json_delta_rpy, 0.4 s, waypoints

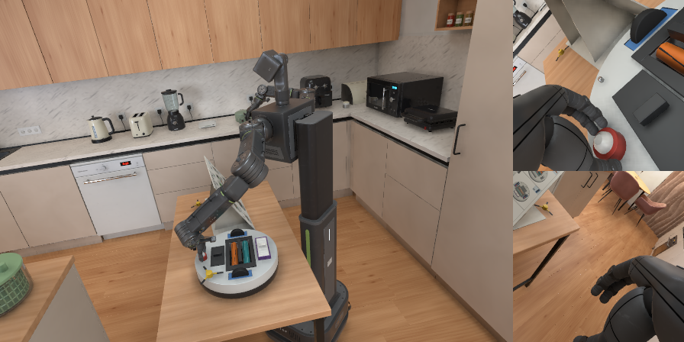R 530 -351 1169, 0 0 -100, 50 86 0, 45, tips 13 10 104, 20 68 105, 6 68 105, -8 34 56, -18 33 50. L 89 562 927, 1 1 -100, -70 71 0, 35, tips 13 -16 105, 20 -63 105, 6 -63 105, -8 -35 49, -18 -34 44. Base. Camera -694 1095 1661, 60 -69 -41, -78 -61 -11

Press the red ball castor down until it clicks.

{"right": {"position": {"x": -0.1, "y": 0.2, "z": 0.1}, "thumb": {"thumb_x": 0.1, "thumb_y": -0.6, "thumb_z": 0.1}, "index": {"index_x": 0.0, "index_y": 0.1, "index_z": 0.0}, "middle": {"middle_x": 0.0, "middle_y": -0.3, "middle_z": 0.0}, "ring": {"ring_x": 0.0, "ring_y": 0.0, "ring_z": 0.1}, "little": {"little_x": -0.4, "little_y": 0.1, "little_z": -0.7}}, "left": {"position": {"x": 0.8, "y": -1.3, "z": 19.9}, "rotation": {"roll": 0.0, "pitch": 0.5, "yaw": 0.0}, "grip": 0.44, "thumb": {"thumb_x": 0.1, "thumb_y": 0.1, "thumb_z": 0.0}, "index": {"index_x": 0.0, "index_y": -1.0, "index_z": 0.0}, "middle": {"middle_x": 0.0, "middle_y": 0.4, "middle_z": -0.1}, "ring": {"ring_x": 0.0, "ring_y": 1.0, "ring_z": 5.4}, "little": {"little_x": 1.1, "little_y": 1.3, "little_z": 3.6}}, "base": {"forward": -0.1, "left": -0.1, "turn_left": 0.0}}
